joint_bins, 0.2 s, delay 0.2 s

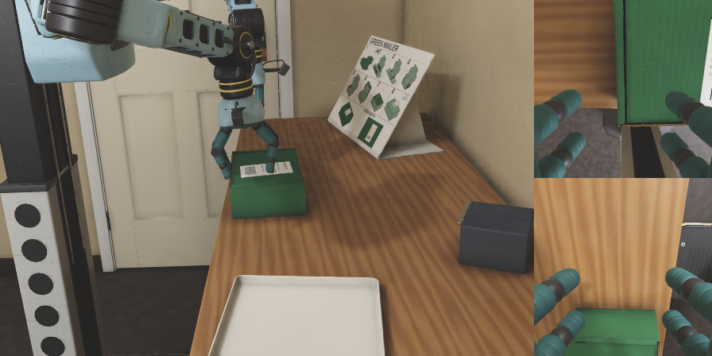R joints 103 68 -120 129 78 -70 -120, 385 -244 161, 9 1 -100, -100 -3 -9, 62, tips 19 -39 131, 19 39 131, -19 39 131, -19 -39 131. L joints 96 41 -112 120 -95 72 -9, 379 114 158, 0 -1 -100, 3 -100 1, 60, tips 18 38 131, 19 -38 131, -19 -38 131, -19 38 131. Torso joints 793. Base. Camera 460 -1335 534, -4 94 -34, 100 2 -5

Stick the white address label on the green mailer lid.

128 128 128 127 128 128 127 141 128 128 128 128 128 128 128 128 128 128 128 128 128 131 128 128 128 129 125 138 128 128 128 128 128 128 128 128 128 128 128 128 128 128 128 128
